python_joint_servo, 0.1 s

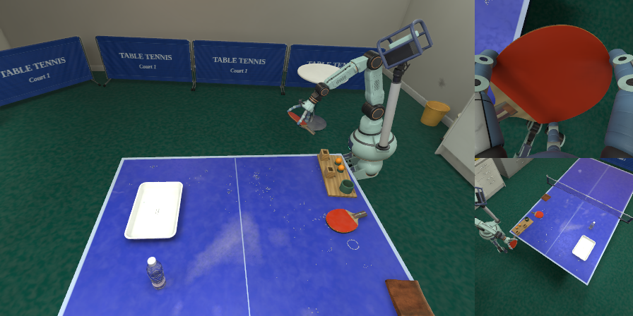R joints -22 4 113 -6 21 114, 488 197 201, 48 22 -85, 8 -98 -20, 142, tips 0 -86 144, 74 42 144, -73 41 145. Torso joints 153. Base. Camera 601 1842 1178, 14 -75 -65, -98 -21 3
arm.servo_j([-0.382, 0.067, 1.968, -0.109, 0.366, 1.990])
arm.gripper.move(0.142)
arm.move_thumb(0.000, -0.086, 0.144)
arm.move_index(0.074, 0.042, 0.144)
arm.move_middle(-0.073, 0.041, 0.145)
torso.move(0.153)
base.move(0.000, 0.000, 0.000)

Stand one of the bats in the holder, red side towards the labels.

arm.servo_j([-0.382, 0.065, 1.968, -0.110, 0.367, 1.991])
arm.gripper.move(0.139)
arm.move_thumb(-0.001, -0.056, 0.151)
arm.move_index(0.054, 0.027, 0.151)
arm.move_middle(-0.047, 0.018, 0.152)
base.move(-0.009, 0.019, -0.034)
